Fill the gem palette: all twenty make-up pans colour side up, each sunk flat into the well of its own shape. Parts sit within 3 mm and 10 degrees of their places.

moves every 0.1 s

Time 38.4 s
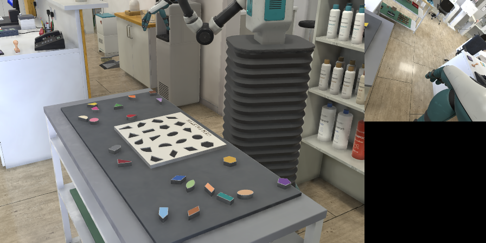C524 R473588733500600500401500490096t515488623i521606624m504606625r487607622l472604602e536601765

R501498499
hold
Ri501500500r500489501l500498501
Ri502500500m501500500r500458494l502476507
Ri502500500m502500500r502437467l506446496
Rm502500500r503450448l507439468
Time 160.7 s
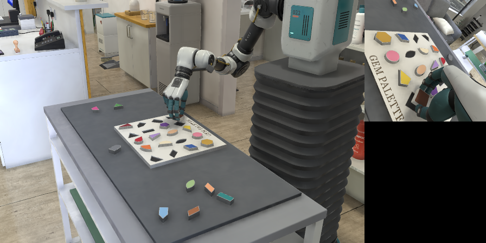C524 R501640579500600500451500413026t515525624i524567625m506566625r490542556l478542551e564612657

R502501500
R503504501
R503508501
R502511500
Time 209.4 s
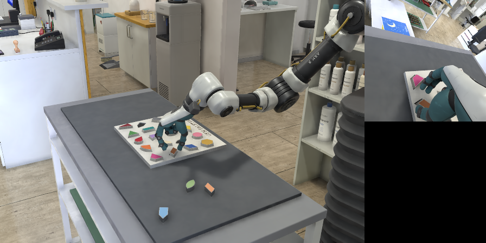C524 R497638512500600500402500522032t514523624i524570625m506571625r490540563l478540556e588610549

R497493440500495500500r500500502l500500502
R497494436500494500500r500500502
R498493435500494501500r500500502
R498495436500494501500r500500502l501500501
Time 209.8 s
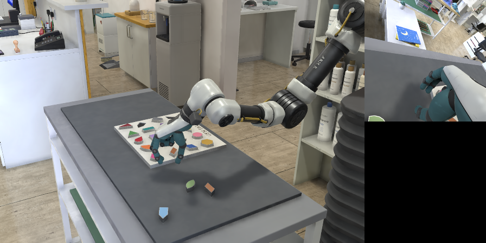C524 R495637487500600500401500514033t515523624i524571625m506571625r490540565l478540558e587611522

R497496436500495501500
R497498436500495500500l501499501
R498499437499495500500
R499501443499495500500
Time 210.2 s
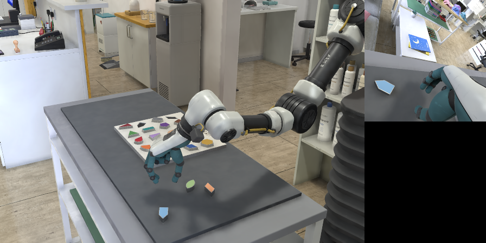C524 R493636462500600500400500507033t515523624i524571625m506571625r490540566l479539559e586604500

R499503452500495501500
R499504465
R500506477499498501500
R501507488
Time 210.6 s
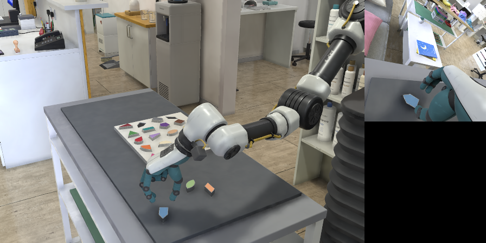C524 R492639446500600500400500502033t515523624i524571625m506571625r490540566l479539560e585596489

R502508496
R501505500500500500500
hold
hold
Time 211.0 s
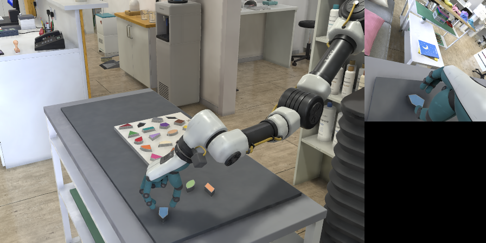C524 R492641445500600500400500502033t515523624i524571625m506571625r490540566l479539560e585596489

hold
hold
hold
R502498501
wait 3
R502503500
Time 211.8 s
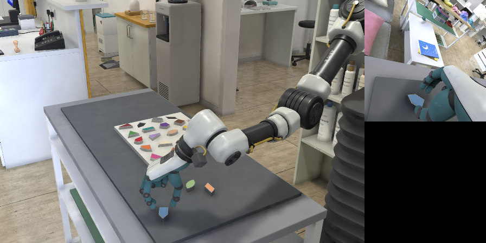C524 R493642445500600500400500502033t515523624i524571625m506571625r490540566l479539560e585596489

R503509500
R503513500
R502512500t500505500i500495500m500495500
R502507500t500509500
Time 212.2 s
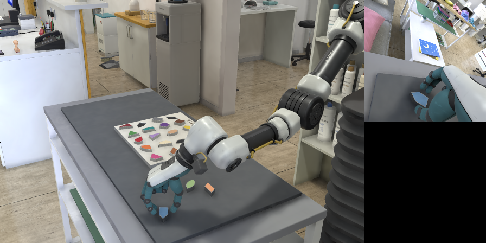C524 R493646445500600500400500502031t515523624i524570625m506570625r490540566l479539560e586597489

R502503500t500506500i500495500m500495500
R501501500i500495500m500495500
R501500500i500498500m500498500
Rt500504499m500498499r500500499
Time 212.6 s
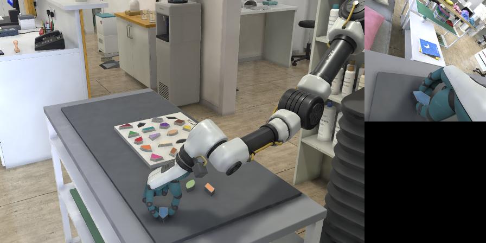C524 R493648445500600500400500502020t515529624i524565625m507565625r490540566l479539560e586597489

Rt501510497i499497499m500497498r500500497l500500498
Rt501514496i499495498m499495497
Rt501512497r500500497l501500497
Rt501512497i499494498m500494498r500500497
R501496500r500500497l501501497
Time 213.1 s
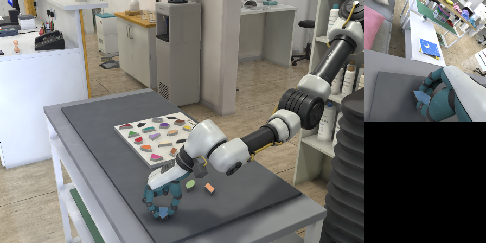C524 R493648445500600500400500502018t515531624i523564625m506564624r490540562l479539556e586597489

R501493500r500500497
R501488500r500500497l500500498
R501483500l500500498
R501482503r500501497l500500498
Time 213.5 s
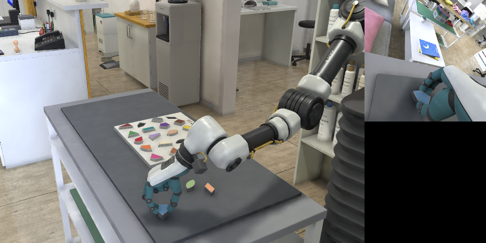C524 R493645445500600500400500502018t515531624i523564625m507564625r490540559l479540554e586597489

R500483510
R497486521
R494488533500501500500m499494498r499501499l500501499
R492490545500503500500
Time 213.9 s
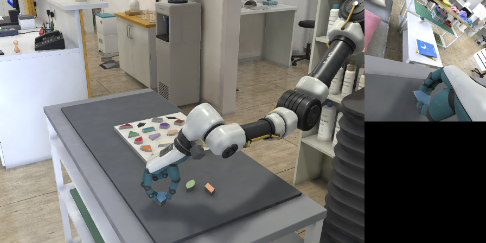C524 R491639453500600500400500502018t515531624i523564625m507564625r490541557l479540552e585600494

R490492557500504500500
R488493565500504500500r500502499l500501499
R487493567500503500500
R487493566501503500500
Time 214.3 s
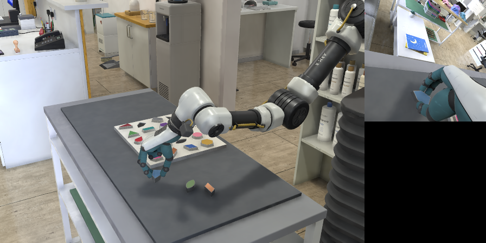C524 R487637477500600499400500507018t515531624i523564625m506564625r490543556l478541551e582605512

R487493566501504500500
R487493566500504500500
R488493566500504500500
R488494566500503500500
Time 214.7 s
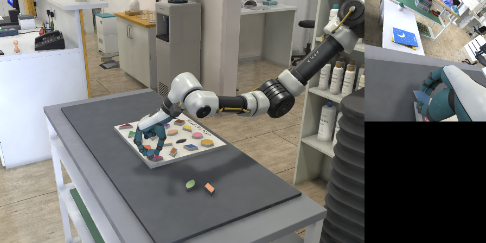C524 R481635504500600500401500512018t515531624i523564625m506564625r490543556l478542551e578605534

R488496566500503500500
R487497566500504500500
R487498565500504500500
R487498566501504500500
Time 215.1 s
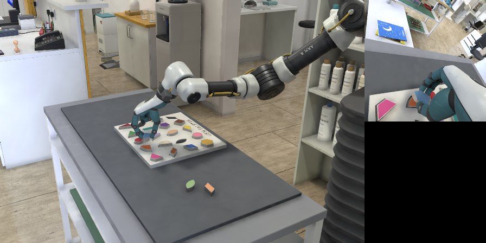C524 R476635530500600499401500517018t515531624i523564625m506564625r490543556l478542551e576598555

R487497567501504500500
R488497566500504500500
R488499566500504501500
R489501562500503501500t500512497
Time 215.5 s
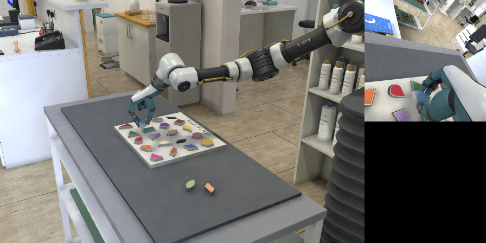C524 R470635558500600500403500523018t515531624i523564625m506564625r490543556l478542551e574587569

R490502554500503500500
R492502543
R495505530501502500500
R498507518
